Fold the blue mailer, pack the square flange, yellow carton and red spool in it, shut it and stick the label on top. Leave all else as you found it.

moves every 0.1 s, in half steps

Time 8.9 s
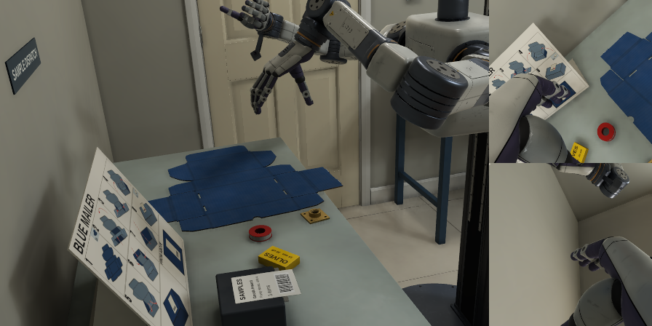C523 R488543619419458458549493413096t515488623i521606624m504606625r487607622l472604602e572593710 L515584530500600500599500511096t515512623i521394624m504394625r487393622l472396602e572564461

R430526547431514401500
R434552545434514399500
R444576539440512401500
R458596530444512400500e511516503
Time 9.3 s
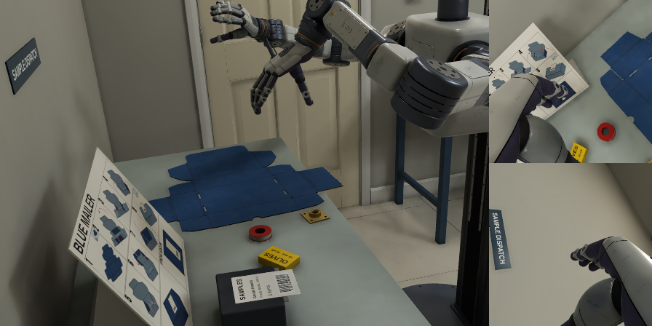C523 R474558628404512475509430430096t515488623i521606624m504606625r487607622l472604602e574596710 L515584530500600500599500511096t515512623i521394624m504394625r487393622l472396602e572564461

R473612525451514399500e511514503
R493620523461516404500e515512505
R511618526473516413500e516502507
R524612532485518420500e522496513
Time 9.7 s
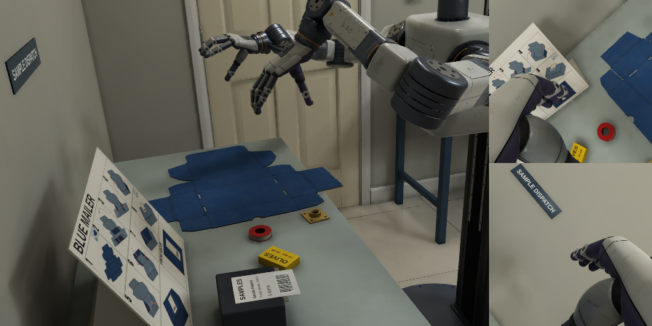C523 R475586634428565475450427453096t515488623i521606624m504606625r487607622l472604602e577598711 L515585530500600500599500511096t515512623i521394624m504394625r487393622l472396602e572564461

R537604538495520430500e522488513
R549596545506518436500e525484515
R558584549511516442500e529482517
R565572549515514447500e524478513
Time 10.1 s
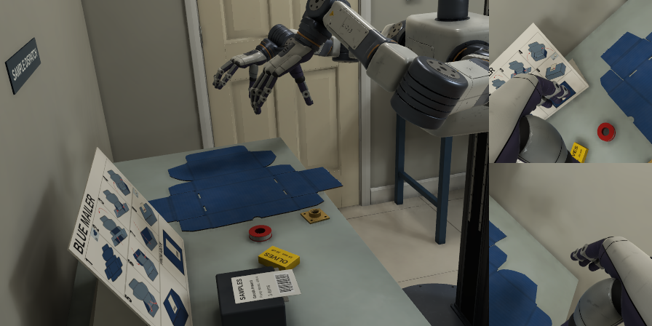C523 R487606644463592486418460460096t515488623i521606624m504606625r487607622l472604602e583595714 L515584530500600500599500511096t515512623i521394624m504394625r487393622l472396602e572564461

R567562548517512450500e524484513
R568554543516508453500e521482511
R565544538515506458500e517482509
R564536536515506463500e517484509
